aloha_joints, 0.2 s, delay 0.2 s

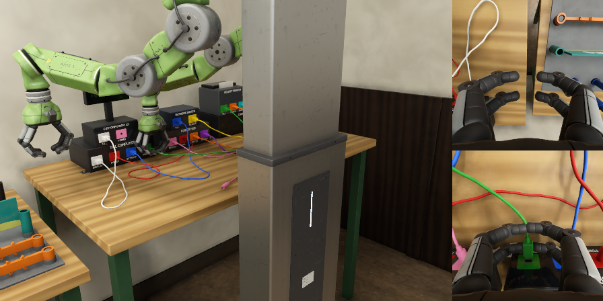R joints -27 16 38 20 26 -89 -38, 515 28 28, 0 0 -100, -2 100 0, 0, tips 17 -5 129, 18 4 128, -18 14 129, -18 -14 129. L joints 34 -19 60 61 46 -128 -78, 404 416 144, 0 0 -100, -1 100 0, 25, tips 19 20 131, 18 -20 131, -18 -20 130, -18 20 131. Torso joints 842. Base. Camera -698 703 477, 73 -61 -31, -65 -76 -2
[0.598, -0.337, 1.053, 1.072, 0.806, -2.237, -1.354, 0.19, 0.019, 0.020, 0.131, 0.018, -0.020, 0.131, -0.018, -0.020, 0.130, -0.018, 0.020, 0.131, -0.478, 0.280, 0.663, 0.356, 0.455, -1.545, -0.660, 0.00, 0.017, -0.005, 0.129, 0.018, 0.004, 0.128, -0.018, 0.014, 0.129, -0.018, -0.014, 0.129, 0.842, 0.000, 0.000, 0.000]

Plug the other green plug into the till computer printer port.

[0.597, -0.335, 1.052, 1.070, 0.805, -2.237, -1.354, 0.19, 0.019, 0.020, 0.130, 0.018, -0.020, 0.130, -0.018, -0.020, 0.130, -0.018, 0.020, 0.130, -0.472, 0.326, 0.626, 0.338, 0.449, -1.532, -0.670, 0.00, 0.018, 0.018, 0.107, 0.018, -0.030, 0.093, -0.018, -0.022, 0.094, -0.018, 0.023, 0.094, 0.842, 0.000, 0.000, 0.000]
